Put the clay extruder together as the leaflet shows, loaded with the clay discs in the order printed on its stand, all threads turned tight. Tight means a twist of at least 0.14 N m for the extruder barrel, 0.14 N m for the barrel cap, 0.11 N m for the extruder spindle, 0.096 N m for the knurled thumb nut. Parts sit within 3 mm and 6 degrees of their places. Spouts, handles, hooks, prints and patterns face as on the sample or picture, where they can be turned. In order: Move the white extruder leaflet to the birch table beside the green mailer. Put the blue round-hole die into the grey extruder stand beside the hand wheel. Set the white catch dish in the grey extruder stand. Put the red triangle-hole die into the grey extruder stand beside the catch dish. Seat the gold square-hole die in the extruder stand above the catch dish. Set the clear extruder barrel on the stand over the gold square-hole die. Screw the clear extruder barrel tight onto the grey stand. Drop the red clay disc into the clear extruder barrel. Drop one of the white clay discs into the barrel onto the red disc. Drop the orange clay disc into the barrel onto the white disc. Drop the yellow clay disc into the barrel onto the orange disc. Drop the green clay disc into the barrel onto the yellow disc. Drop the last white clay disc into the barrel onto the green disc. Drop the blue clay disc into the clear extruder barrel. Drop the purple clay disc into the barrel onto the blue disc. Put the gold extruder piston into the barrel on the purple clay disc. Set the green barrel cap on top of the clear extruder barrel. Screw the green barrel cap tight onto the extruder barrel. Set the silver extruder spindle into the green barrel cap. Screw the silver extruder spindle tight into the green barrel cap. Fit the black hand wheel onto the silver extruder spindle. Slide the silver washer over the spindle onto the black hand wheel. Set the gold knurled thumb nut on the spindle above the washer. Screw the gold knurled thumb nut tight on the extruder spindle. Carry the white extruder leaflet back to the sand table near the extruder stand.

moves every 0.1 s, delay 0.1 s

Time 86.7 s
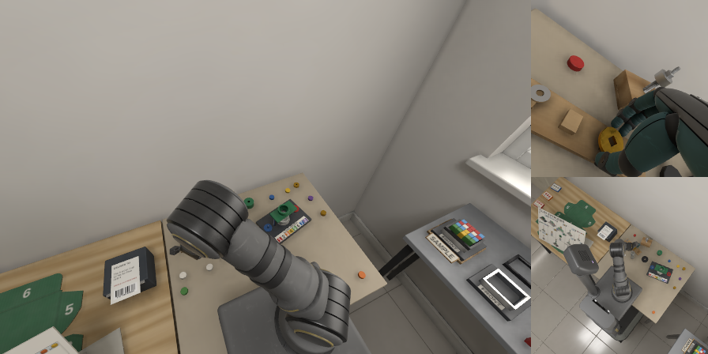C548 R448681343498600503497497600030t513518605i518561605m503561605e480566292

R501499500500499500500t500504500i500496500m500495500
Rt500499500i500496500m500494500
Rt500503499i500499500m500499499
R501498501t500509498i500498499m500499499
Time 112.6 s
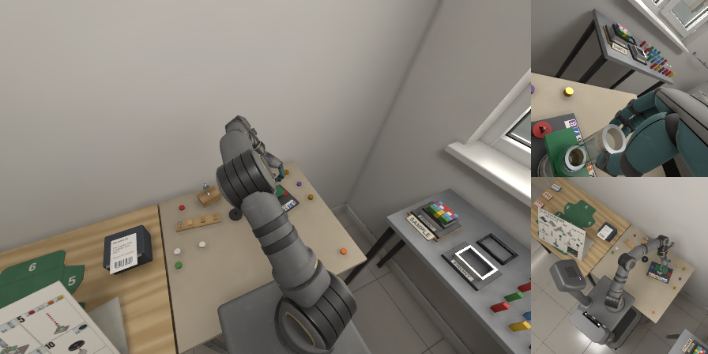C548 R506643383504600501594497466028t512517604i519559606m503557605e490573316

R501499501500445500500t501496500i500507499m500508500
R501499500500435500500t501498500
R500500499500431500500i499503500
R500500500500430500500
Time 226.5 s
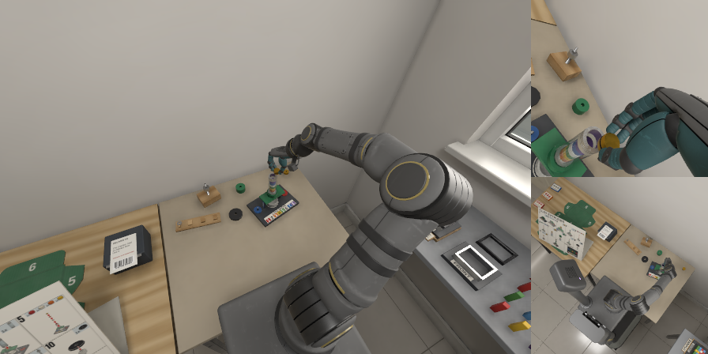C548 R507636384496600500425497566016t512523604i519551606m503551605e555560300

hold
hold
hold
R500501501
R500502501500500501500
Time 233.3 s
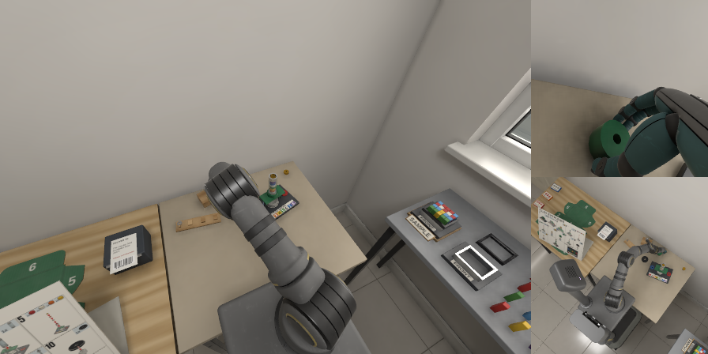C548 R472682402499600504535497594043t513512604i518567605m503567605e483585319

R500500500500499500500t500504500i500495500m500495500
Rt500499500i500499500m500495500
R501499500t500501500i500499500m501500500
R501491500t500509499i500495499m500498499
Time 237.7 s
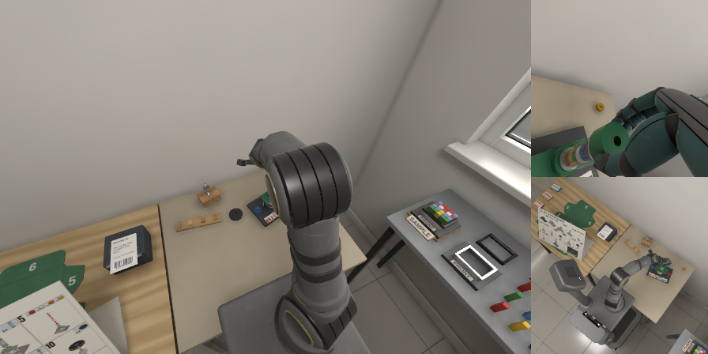C548 R505640384504600501533498594033t513516604i518562605m504561604e511550294

Rt502521495i499487497
R501501500500502500500
R501501501500511500500
R501501501500523501500
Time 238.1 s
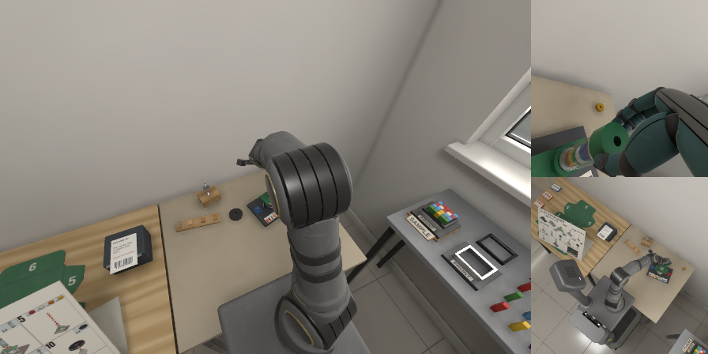C548 R505640384504600502534497594032t513516604i518561605m503560605e511550294

R501501501500539501500
R502502502500552500500e475516523
R502502501499560500500
R502502501500563500500
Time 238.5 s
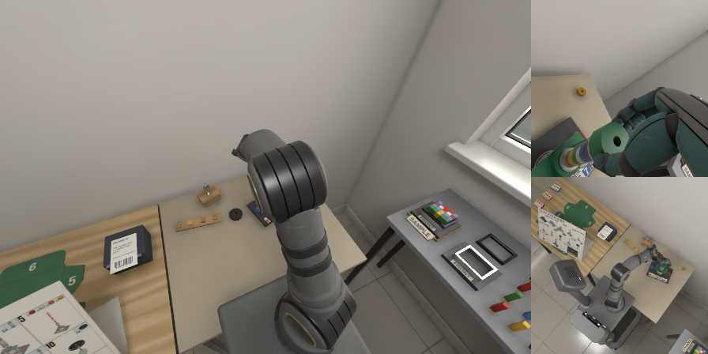C548 R506640384503600500572498569032t513516604i518561605m503560605e506553298

R502502501500564500500
R502502500500564500500
R502502500499565500500
R502502500499563500500
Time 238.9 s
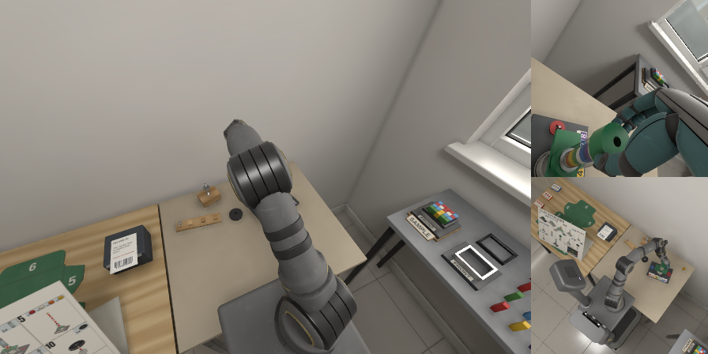C548 R506640384502600498600498502032t513515604i518561605m503560605e497563310

R501502500499554500500
R501502500500542500500
R501502500500525501500
R500502500500512501500
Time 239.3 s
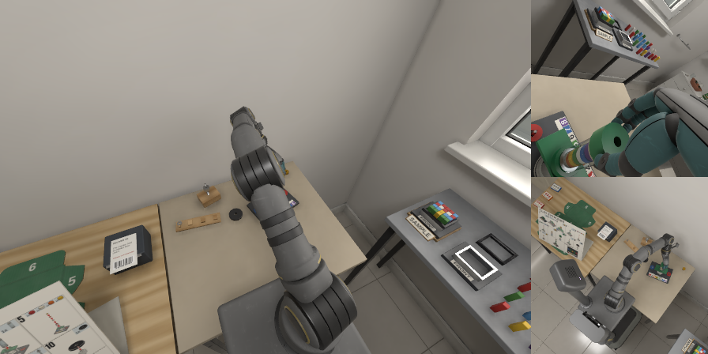C548 R506640384501600497583497445032t513516604i518561605m503561605e496576322

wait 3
Rt501511498i500494499m500497500
Rt499500500i500499500m500499500
Rt500499500i500501500m500501500
R500501500500497500500t500499500i500502500m500502500
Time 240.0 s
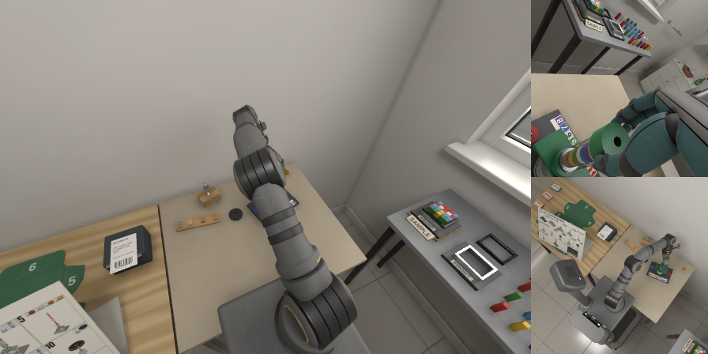C548 R506640384501600497580498439035t513514605i518562606m503561605e496578324

R500501500500489500500t500498500i500502500m500502500
R500501500500478500500t500498500i500503500m500503500
R500500501500461500500t500494500i500507500m500507500
R499499501501447500500
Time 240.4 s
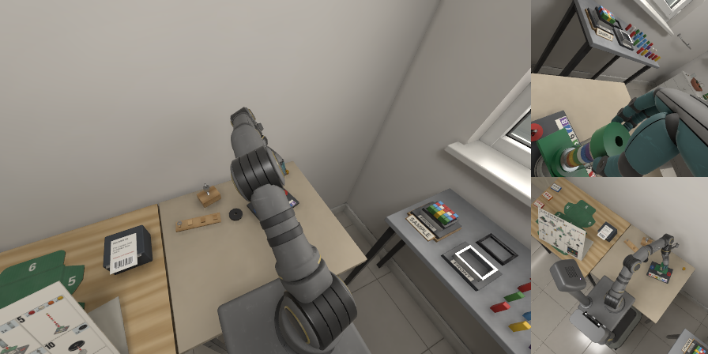C548 R507641384501600497588497453040t513512605i518565606m503565605e496576322

R499499500501438500500t500497500
R498499499501435500500
R498499499501434500500t500501500
R498500499501434500500
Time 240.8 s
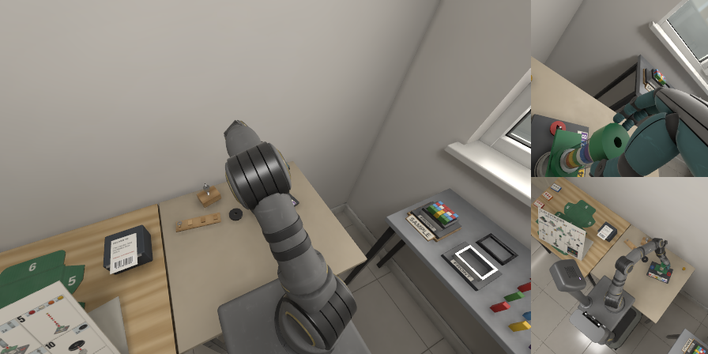C548 R506640384503600499598498522049t513508605i518570606m503570605e496563309

R499500499500434500500
R499501499500435501500
R499500499500440501500
R499500498500446501500
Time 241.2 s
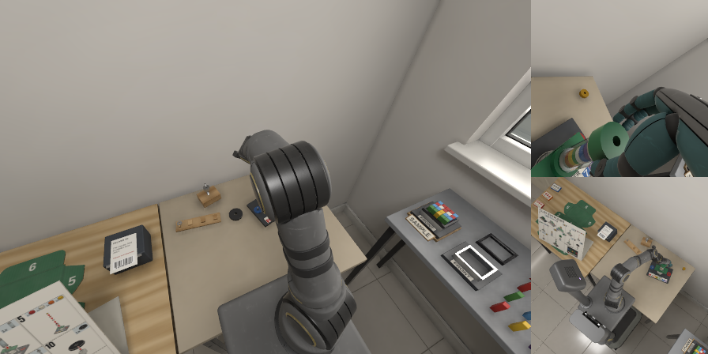C548 R506641384502600501555498584049t513509605i518570606m503570605e507552297

R499500499500452501500
R500500500501460501500
R501499501501467501500
R501499502501471501500
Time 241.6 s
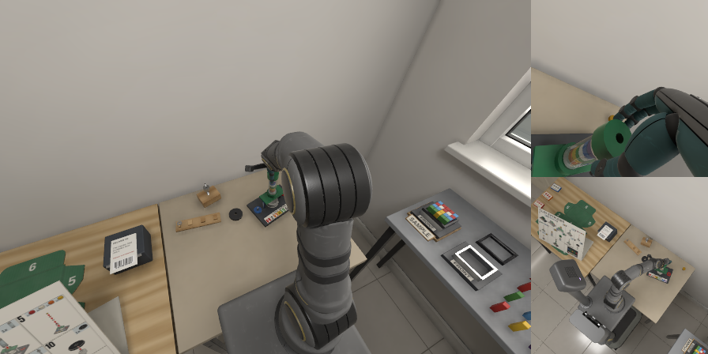C548 R505641383500600502503498600049t513509605i518570606m503570605e516549293

R501499501501472501500
R501499501500470500500e529503507
R501499501500465501500
R500498501500460501500
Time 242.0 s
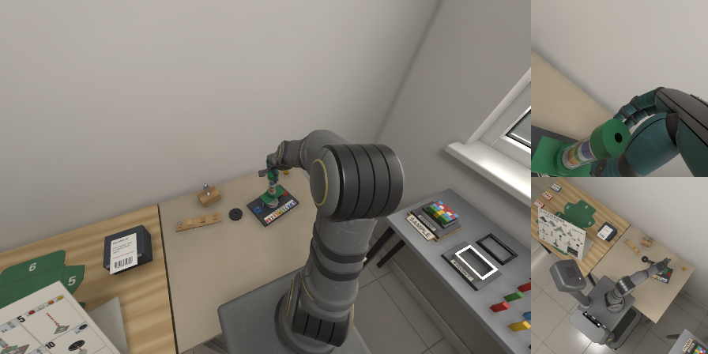C548 R506641383500600502470499595049t513509605i518570606m503570605e525549295

R500498502501455502500e535512518
R500497502501447502500
R500498501500440502500
R501499501500435502500
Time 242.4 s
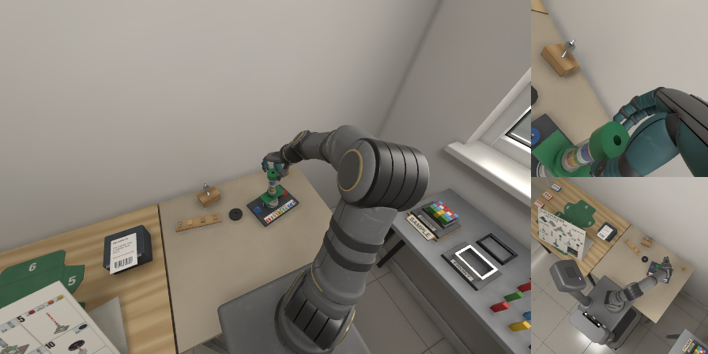C548 R505640383498600501425498566049t513509605i518570606m503570605e537553301

R502500501500434501500
R502501500499434500500
R502501500499434500500
R502501500499434499500
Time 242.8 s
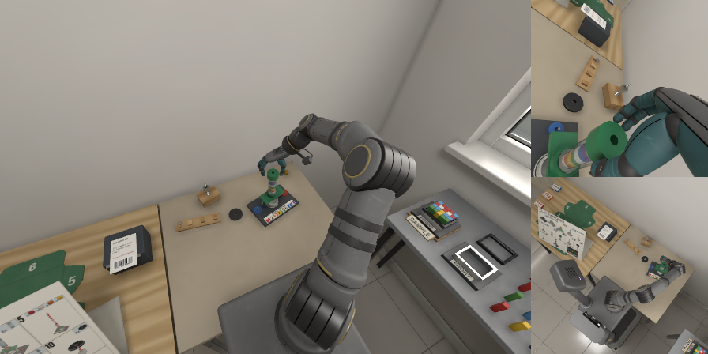C548 R505640383497600499400497494049t513509605i518570606m503570605e545565315

R501501500499439499500
R501501500499449499500
R500500499499462499500
R500499499499478499500
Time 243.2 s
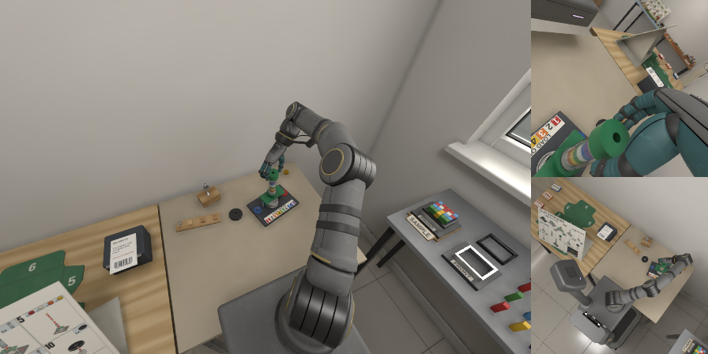C548 R506641383499600497427497432049t513509605i518570606m503570605e540580329

hold
hold
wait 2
Rt500504500i500496500m500496501
R500500500500501500500t500505500i500495500
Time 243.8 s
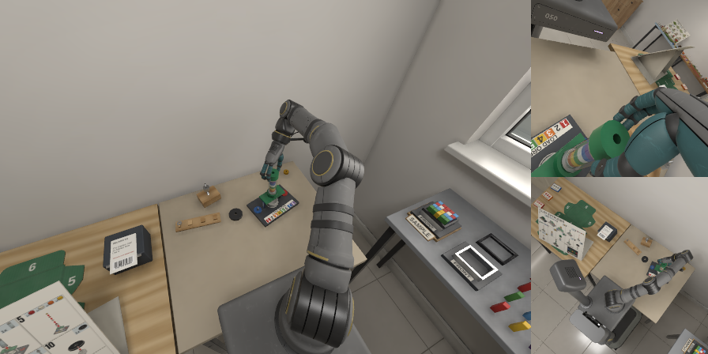C548 R506640383500600496437497423049t513509605i518570606m503570605e537583332

Rt500505500m500495500
Rt500504500i500495500m500494500
R500500500500501500500t500504500i500494500m500494500
R500499500500502500500t500504500i500499500m500495500
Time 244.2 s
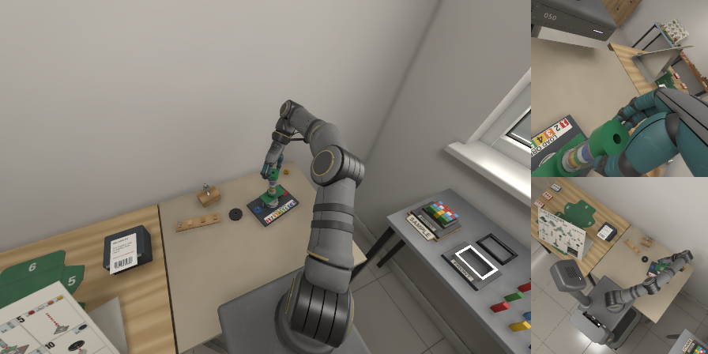C548 R506640383500600496436497423038t513514605i518565606m503564605e537583332

Ri500497499m500499499
R500500501500503500500t501512498i499492499m500497499
R500500501500510500500t502519495i499487497m501494497
R500500501500521500500t502520495i499487497m501493498
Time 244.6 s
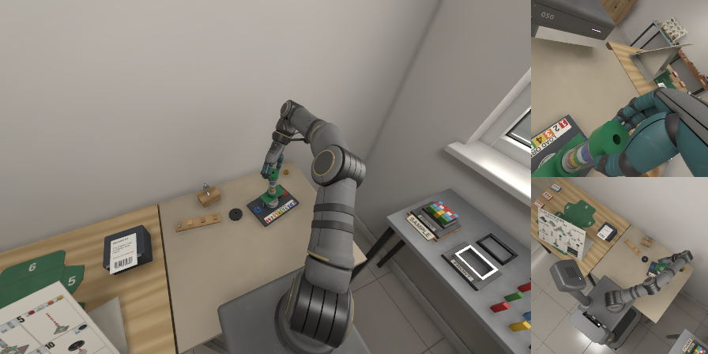C548 R506640383500600496434497425035t512515605i518564605m503563605e537583332

R500500500500538501500t502520495i499485497m500491498
R500499500500553501500
R500499500500563501500
R500499500500567500500
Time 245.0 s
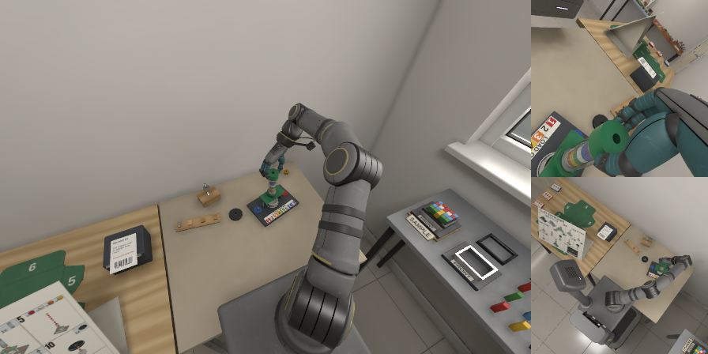C548 R506641383499600497411497454033t513516604i518563605m503562605e543576326

R500500500500567500500
R500500500500567500500
R500500500500567500500
R501500500500566500500
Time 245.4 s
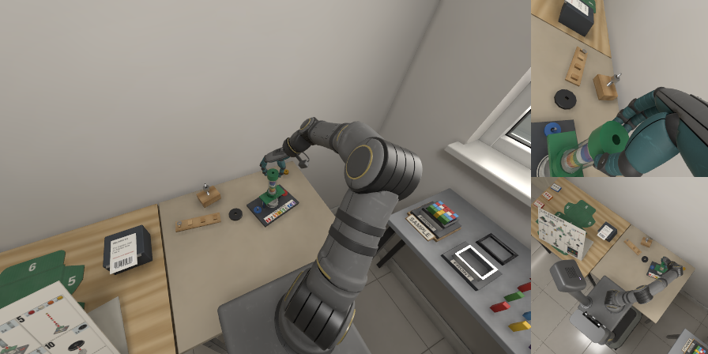C548 R505641383497600498405497530033t513515604i517562605m503561605e544561310

R501500500500560500500
R501501500500552500500
R501501500500545500500
R501501500500538500500
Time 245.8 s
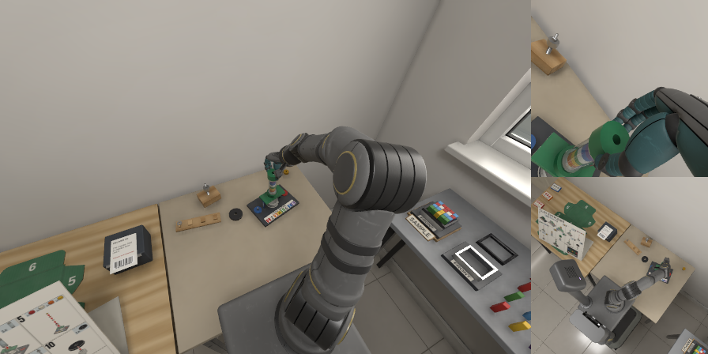C548 R506641383496600501448498586033t513516604i517562606m503561605e533551298

R500501500501532500500
R500501500500528499500
R500501500500527499500t500521495e474499494
R500501500500527499500
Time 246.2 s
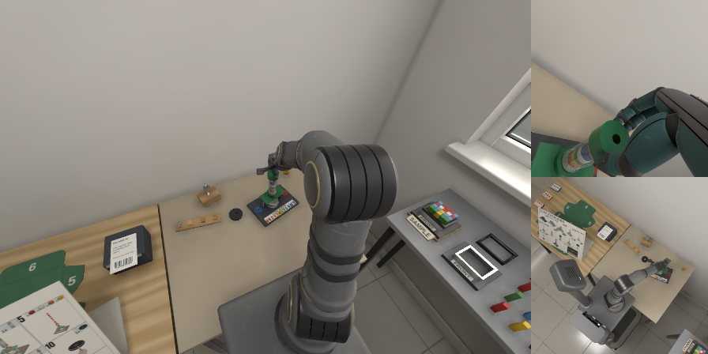C548 R506641383496600502488497599033t513516604i517562606m503562605e522549294

R500501500500533499500
R501500501500540498500
R501500501500548498500
R501500501500556497500
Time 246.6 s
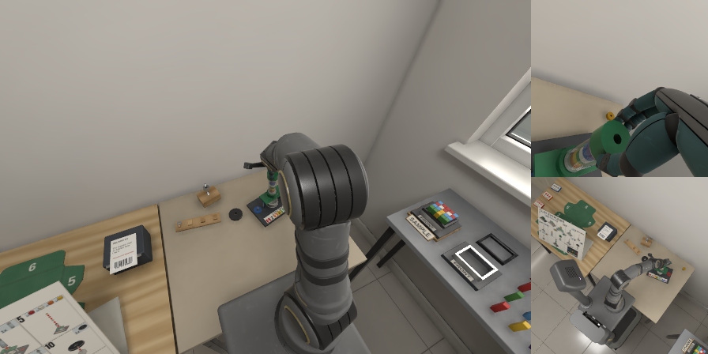C548 R505641383496600503525498597033t511517604i517563606m503563606e514549292

R501500501500562497500
R501500501500566497500
R501500501500567498500
R501500500500567499500
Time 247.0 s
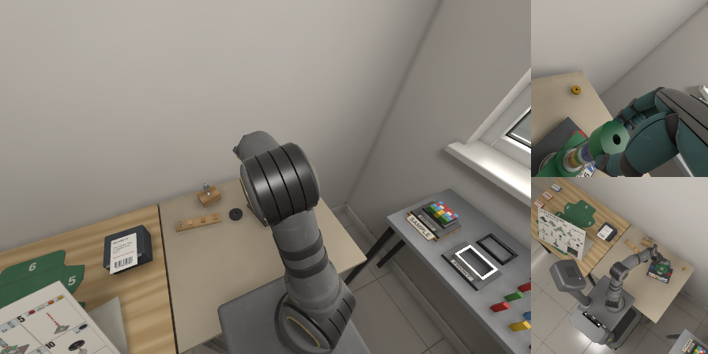C548 R506640384500600504581498558033t512516604i517562606m503562606e502555298

R500501500499564499500t503521495
R500501500499555499500
R500501500499542499500
R500500500500525500500
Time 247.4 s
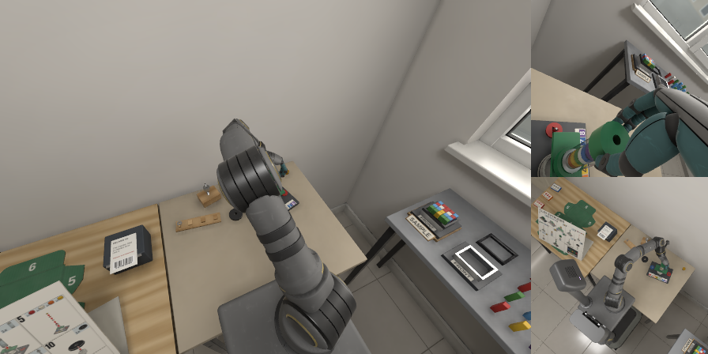C548 R506641384503600502599497487033t512516604i517562606m503562606e492567311

hold
hold
hold
Rt502520495i500487497
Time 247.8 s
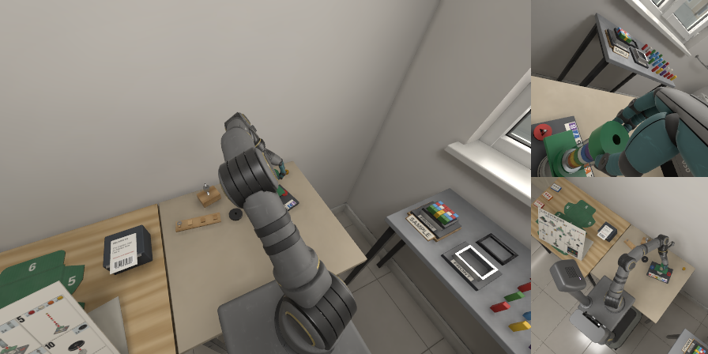C548 R506641383504600502594497465033t512516604i517562606m503562606e492571316

Rt501510498i500494499m500496499
R500500500499499500500t500499500i499500500m500501500
Ri500501500
R500500500500497500500t500498500i500501500m500502500
R500500500500489500500t500498500i500502500m500502500
R500500500500477500500t500497500i500503500m500503500
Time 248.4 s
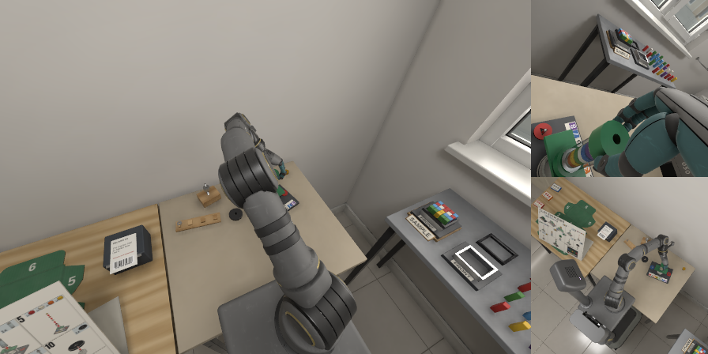C548 R506641383503600501595497468038t512513604i517565606m503564606e492571315

R501500500500461500500t500494500i500507500m500506500
R501499500500447500500t500496500i500505500
R501499500500437500500
R500499500500433500500i500500499
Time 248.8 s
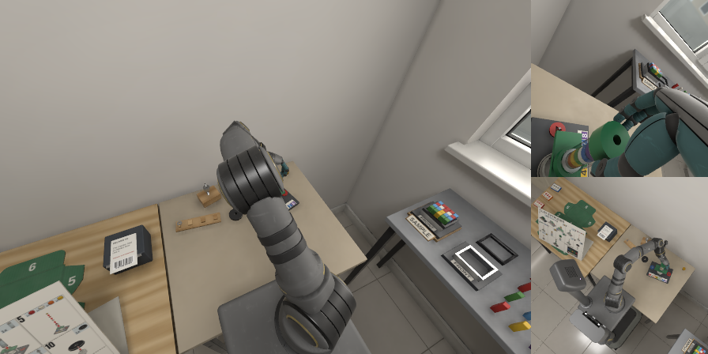C548 R506641384502600503599497514048t512509605i517571606m503569606e493564308

R500500500500433500500
R499501499500434500500
R499501499500439501500
R499501499500444501500
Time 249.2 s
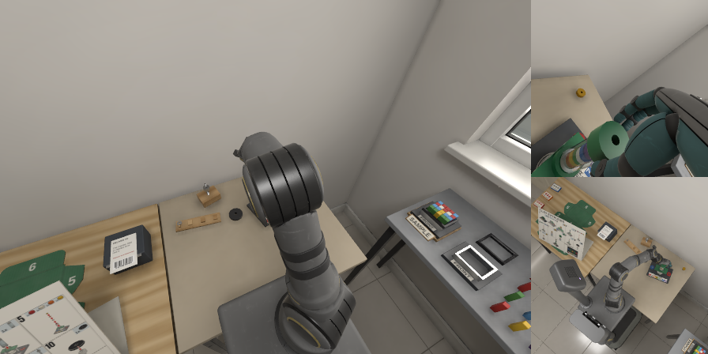C548 R506641384500600503560497580049t512508605i517570605m503570606e504553296

R499500500500451501500
R500499501501459501500
R501498502501467501500
R501498502501471500500
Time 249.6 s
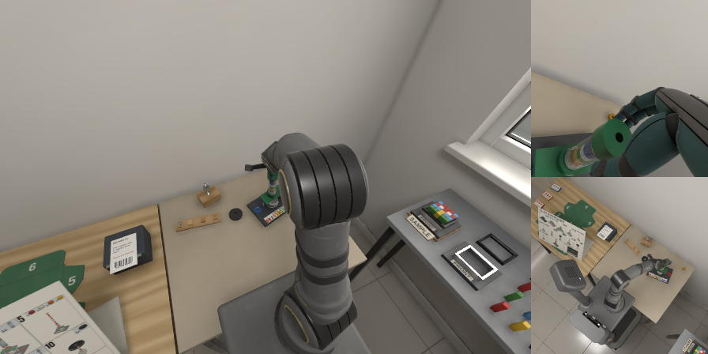C548 R505641383498600502508498600049t512508605i517570605m503570606e515549293

R501499501501473500500
R501499501501471500500e527502507
R501499501500468500500
R499499502500463501500
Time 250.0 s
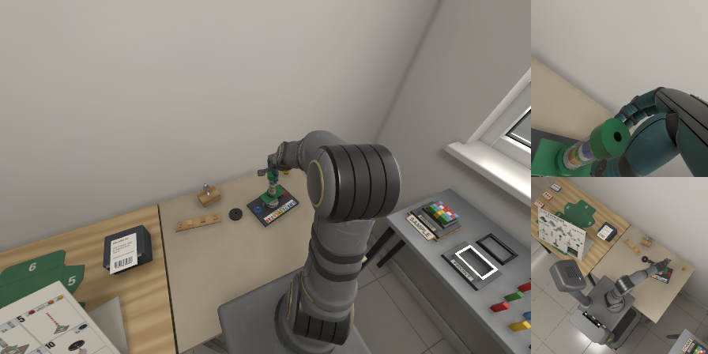C548 R506641383498600502476498597049t512508605i517570605m503570606e524549294

R499498502501460501500
R499498502501452502500
R500498502501443501500
R501499501501436501500
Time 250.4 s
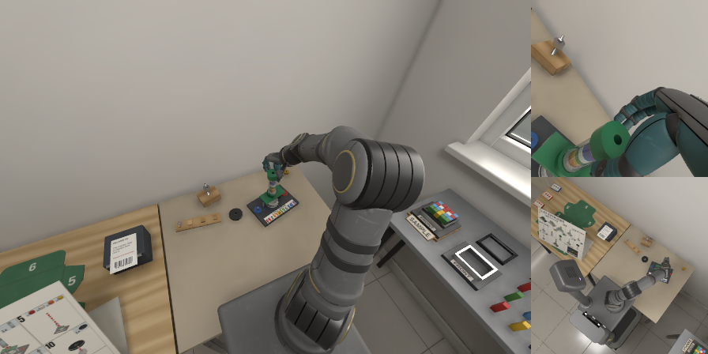C548 R505641383496600500432497574049t512508605i517570605m503570606e534552300

R502500501500433501500
R502500500500433500500
R501501500500433500500
R501501500500433500500
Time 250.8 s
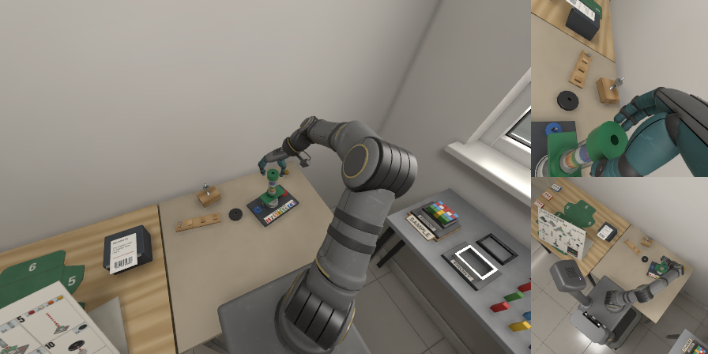C548 R505641383497600498400497504049t512508605i517570605m503570606e544563313

R501501500499434500500
R501500500499443499500
R501500499499455499500
R500499499500472500500
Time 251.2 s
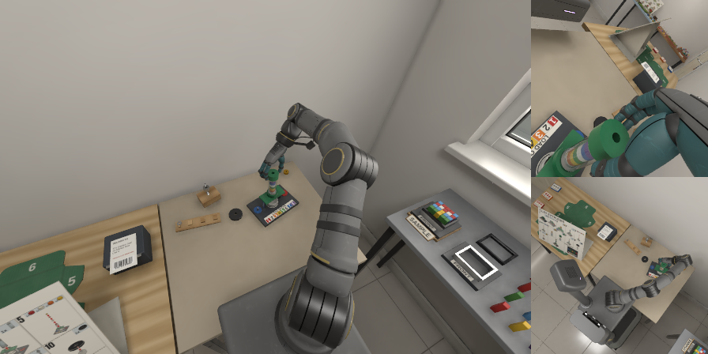C548 R506641383499600496423497436049t512508605i517570605m503570606e540578328

hold
R500499500500496500500
hold
hold
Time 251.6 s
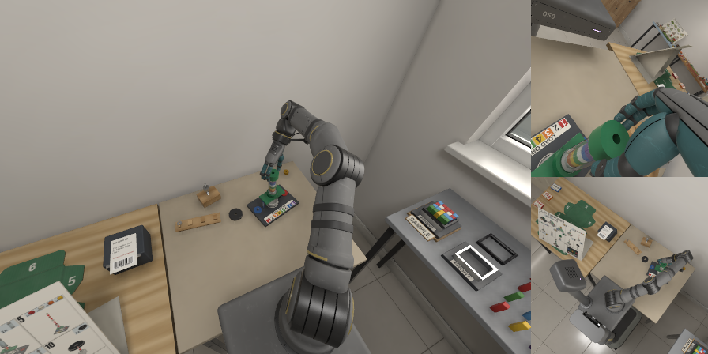C548 R506641383499600496436496424049t512508605i517570605m503570606e536583332

hold
Rt501505500i500494501m500494500
hold
R500500500500501500500t500505500m500494499
Rt500504500i500494500m500494500
R500500500500502500500t500504500i500493500m500495500
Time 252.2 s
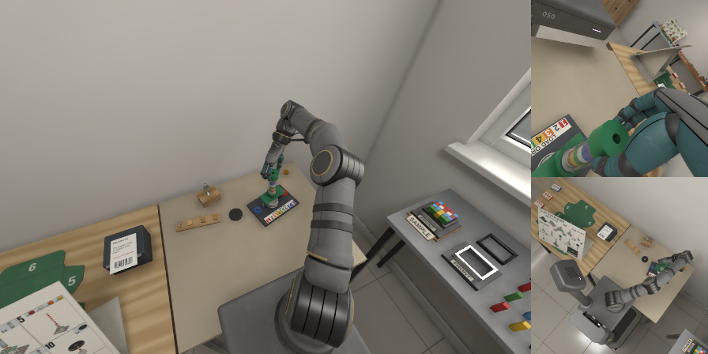C548 R506641383500600496435497424039t513513605i517565606m503564605e536583332

Rt500500499i500498500m501500500
Rt501508499i500495499m501498499
R500500501500503500500t501516497i500490497m500496498
R500500500500510500500t502521496i500486497m500493498
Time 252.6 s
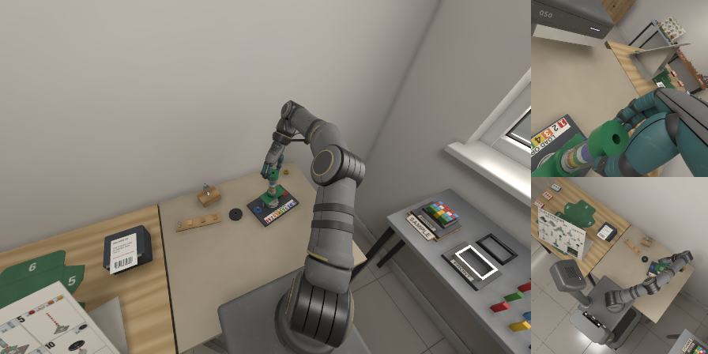C548 R506641383499600496434496425036t513513604i517563606m504562605e537582332

R500500500500521500500i500487497
R500500500500538500500t502521495i499485496m500492498
R500499500500553500500
R500499500500563500500
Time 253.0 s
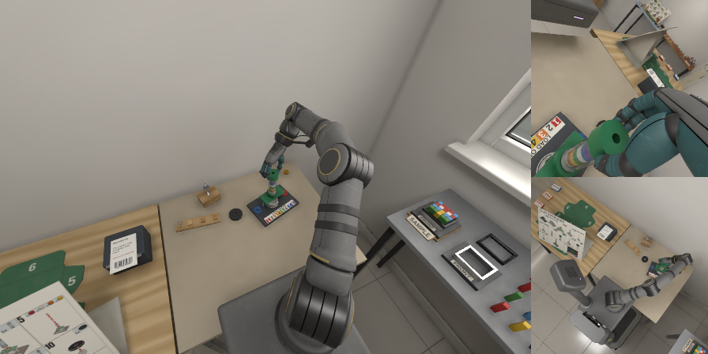C548 R506641383499600496419497441033t512515604i518561605m503561605e540578328

R500500500500567500500m501494498
R500500500500568500500
R500500500500568500500
R500500500500567500500
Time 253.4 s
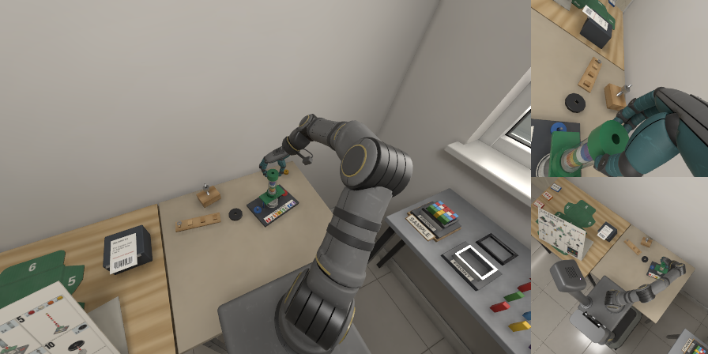C548 R505641383497600498401497512033t512515604i518561605m504560604e544563313

R500500500500566500500
R500500500500557500500
R500501500500548500500t504522495
R500501500500541500500
